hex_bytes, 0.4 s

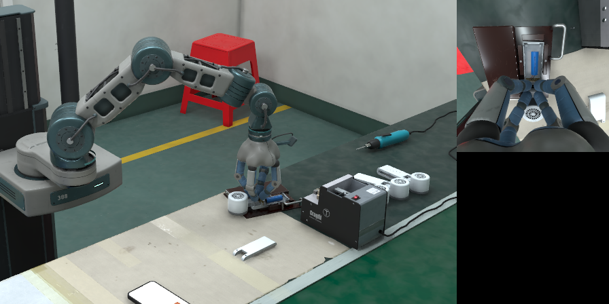R 102 916 1733, 0 100 1, -37 1 -93, 13, tips 0 -16 157, 16 0 157, 0 16 157, -16 0 157. Camera 964, 1 42 91, 100 -3 0

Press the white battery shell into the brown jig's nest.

7E08158C9800800801EB2800800800800800800800800800800800800
